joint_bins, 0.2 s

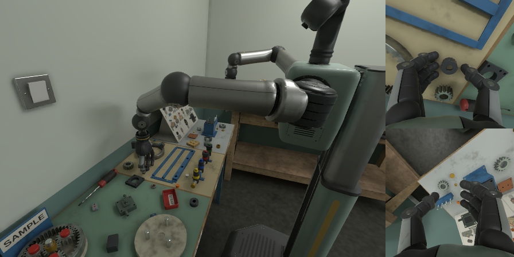R joints 126 60 -125 113 -82 14 67, 471 -363 174, 0 -1 -100, 33 94 -1, 43, tips 0 -31 145, 23 28 146, 0 29 147, -23 29 146. L joints 97 25 -125 64 -63 19 67, 648 265 18, -1 1 -100, -43 90 1, 44, tips 0 32 145, 23 -30 147, 0 -30 147, -23 -30 147. Torso joints 723. Base. Camera 120 790 553, 43 -80 -42, -88 -48 3

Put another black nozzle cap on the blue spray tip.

128 128 128 128 128 128 128 86 128 128 128 128 128 128 128 128 128 128 128 128 128 128 128 129 128 127 129 89 128 128 128 128 128 128 128 128 128 128 128 128 128 128 128 128
